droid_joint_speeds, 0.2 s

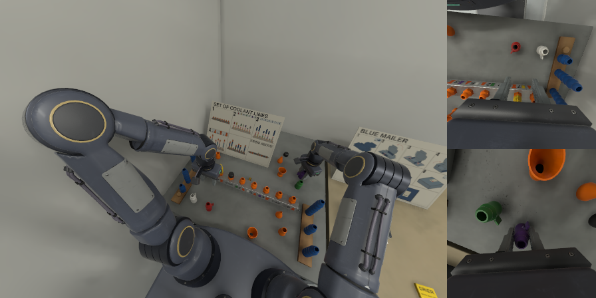R joints -5 65 -11 62 -12 55 61, 619 -193 23, 0 0 -100, 81 59 -1, 30. L joints 11 10 15 130 -32 46 27, 320 225 152, 0 0 -100, 0 100 0, 45. Torso joints 581. Base. Camera 45 32 742, 60 26 -75, 40 -92 0

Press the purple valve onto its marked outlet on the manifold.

[-0.11, -0.32, 0.02, 0.14, -0.01, 0.16, -0.08, 1.00, 0.00, 0.00, 0.00, 0.00, 0.00, 0.00, 0.00, 0.59, 0.000, 0.000, 0.000, 0.00]
